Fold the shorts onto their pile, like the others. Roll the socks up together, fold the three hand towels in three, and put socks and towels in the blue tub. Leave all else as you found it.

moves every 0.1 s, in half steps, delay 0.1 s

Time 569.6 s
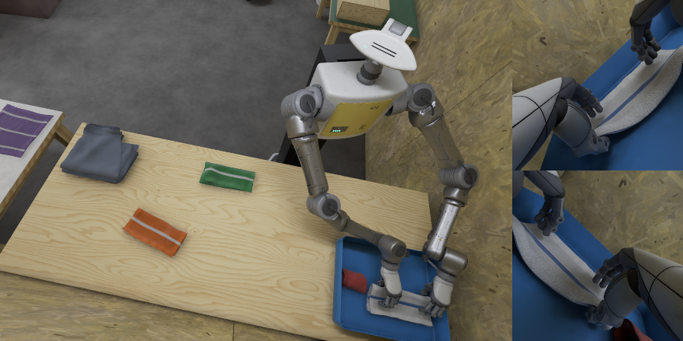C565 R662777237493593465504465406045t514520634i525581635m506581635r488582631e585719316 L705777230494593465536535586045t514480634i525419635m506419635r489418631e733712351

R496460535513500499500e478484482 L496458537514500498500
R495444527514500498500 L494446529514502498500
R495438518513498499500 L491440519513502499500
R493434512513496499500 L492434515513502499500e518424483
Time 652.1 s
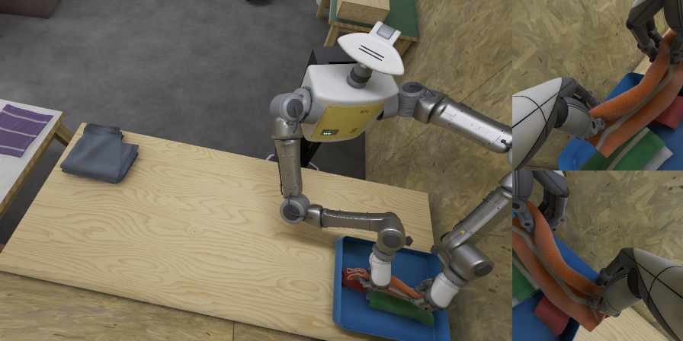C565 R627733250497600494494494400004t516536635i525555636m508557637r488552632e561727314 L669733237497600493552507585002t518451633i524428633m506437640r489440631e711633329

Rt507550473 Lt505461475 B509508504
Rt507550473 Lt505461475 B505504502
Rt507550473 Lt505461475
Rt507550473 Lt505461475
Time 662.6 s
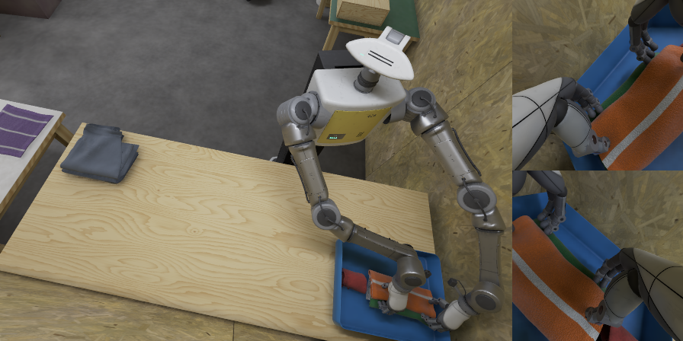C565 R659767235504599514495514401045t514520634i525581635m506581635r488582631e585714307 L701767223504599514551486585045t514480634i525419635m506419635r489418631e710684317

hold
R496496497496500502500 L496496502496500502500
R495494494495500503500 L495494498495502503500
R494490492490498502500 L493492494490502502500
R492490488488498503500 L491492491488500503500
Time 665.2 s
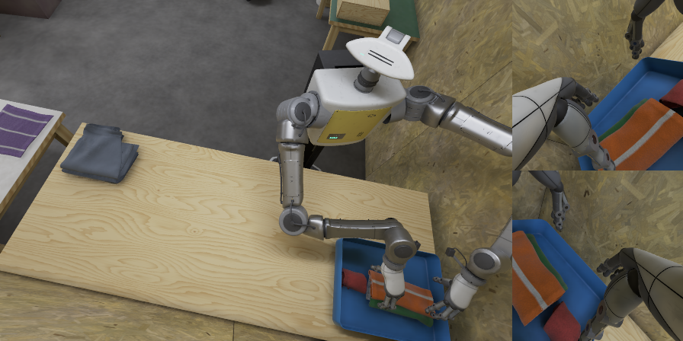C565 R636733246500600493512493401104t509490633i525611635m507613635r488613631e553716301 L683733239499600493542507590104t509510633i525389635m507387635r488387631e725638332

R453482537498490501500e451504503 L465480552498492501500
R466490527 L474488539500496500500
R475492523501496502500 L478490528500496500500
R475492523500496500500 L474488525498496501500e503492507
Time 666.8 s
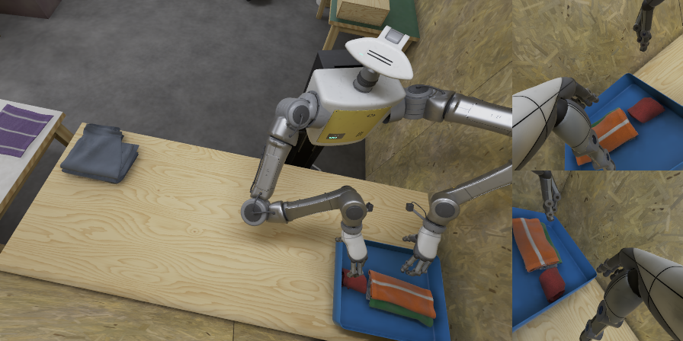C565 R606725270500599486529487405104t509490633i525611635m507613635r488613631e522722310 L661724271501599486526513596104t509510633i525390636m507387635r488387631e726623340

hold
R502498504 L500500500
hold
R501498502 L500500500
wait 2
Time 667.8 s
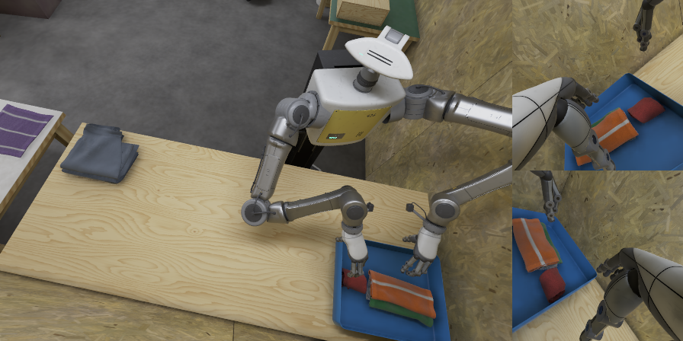C565 R606725270500599486529487405104t509490633i525611635m507613635r488613631e522722309 L661725271500599486526513596104t509510633i525390636m507387635r488387631e726623340

hold
hold
hold
hold
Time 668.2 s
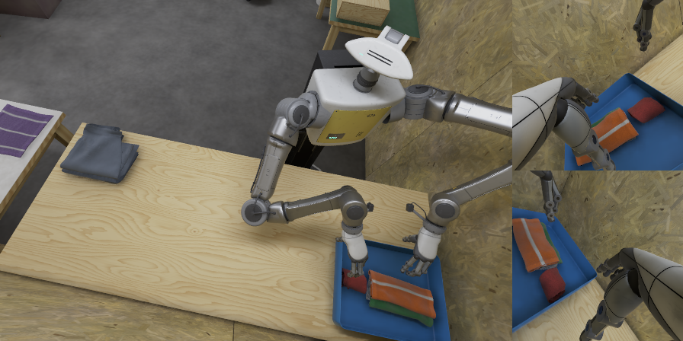C565 R606725270500599487529487405104t509490633i525611635m507613635r488613631e522722309 L661725271500599486526513596104t509510633i525390636m507387635r488387631e726623340

done
